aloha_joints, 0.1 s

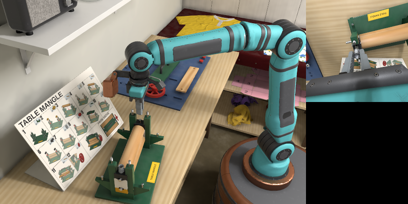R joints -33 8 87 0 85 26, 632 373 210, -1 0 -100, -12 99 1, 17. Base. Camera 299 1205 934, 25 -75 -61, -94 -33 1
[-0.576, 0.143, 1.520, 0.007, 1.479, 0.458, 0.16, 0.000, 0.000, 0.000]

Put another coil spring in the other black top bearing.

[-0.576, 0.141, 1.538, 0.005, 1.456, 0.458, 0.12, 0.000, 0.000, 0.000]
